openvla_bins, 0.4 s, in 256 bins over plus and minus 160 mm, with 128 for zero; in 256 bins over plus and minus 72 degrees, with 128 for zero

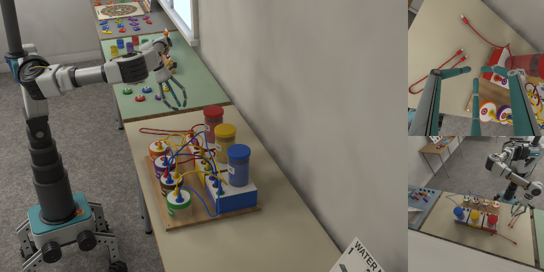R -112 -139 2146, 43 80 41, 20 36 -91, 28, tips 0 -21 200, 18 10 200, -18 10 200. Base. Camera 1224, -3 -84 -54

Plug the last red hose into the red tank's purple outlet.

133 182 174 125 124 124 41 128 128 128 128 128 128 128 128 128 128 128 128
